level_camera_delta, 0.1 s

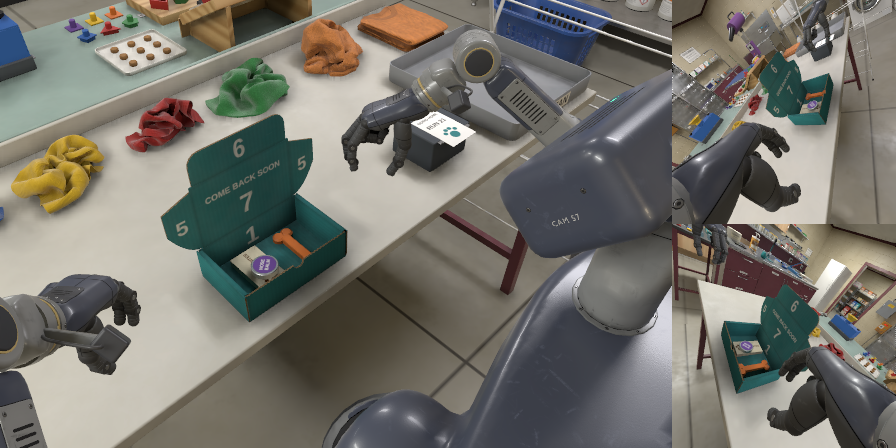R 64 591 759, -18 97 -14, -98 -17 7, 48, tips 15 16 124, 23 79 125, 6 79 125, -10 40 65, -22 39 60. L -262 569 390, 4 99 11, -10 12 -99, 47, tips 15 -16 124, 24 -79 125, 6 -79 125, -10 -40 66, -21 -39 59. Base. Camera 1555, 0 69 72, 100 0 0

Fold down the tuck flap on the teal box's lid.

R484500516482522510496t500505500i500497500m500497500r500501500l500500499 L516479550503485496494t500497500i500501499m500501500r500500500l500500500 B500500500
